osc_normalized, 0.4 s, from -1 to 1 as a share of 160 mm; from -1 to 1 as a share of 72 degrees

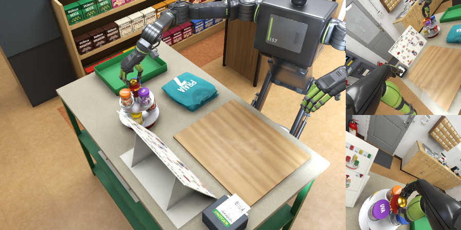R 616 -438 1063, 1 1 -100, 83 -56 0, 24, tips 14 29 124, 24 68 125, 6 67 124, -9 40 62, -21 39 56. L 465 270 1202, -1 0 -100, -77 64 1, 96, tips 15 12 123, 21 -106 124, 4 -106 125, -13 -107 122, -28 -104 102. Base. Camera 1328 367 1955, -53 -44 -73, -60 80 -6

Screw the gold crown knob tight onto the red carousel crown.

[0.002, 0.008, -0.001, 0.010, 0.002, -0.530, 0.82, -0.006, -0.024, 0.007, 0.005, 0.016, 0.008, 0.001, 0.012, 0.009, 0.000, -0.001, -0.009, -0.002, -0.002, -0.010, 0.004, 0.008, -0.003, 0.000, 0.000, 0.000, -1.00, 0.000, 0.000, 0.000, 0.000, 0.000, 0.000, 0.000, 0.000, 0.000, 0.000, 0.000, 0.000, 0.000, 0.000, 0.000, 0.000, 0.000, 0.000]
